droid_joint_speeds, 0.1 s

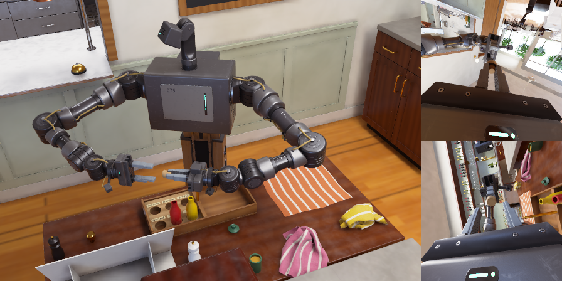R joints 76 48 -91 112 1 26 -15, 499 -53 300, 1 100 0, 0 0 -100, 49. L joints 78 44 -93 111 1 23 -104, 500 21 300, 0 -100 -1, 100 0 0, 14. Torso joints 767. Base. Camera 1634 423 1272, -80 -18 -57, -19 98 -4

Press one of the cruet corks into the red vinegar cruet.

[-0.01, -0.05, 0.01, 0.02, -0.01, -0.08, -0.01, 0.58, 0.00, 0.00, 0.00, 0.00, 0.00, 0.00, 0.00, 0.90, 0.000, 0.000, 0.000, 0.00]
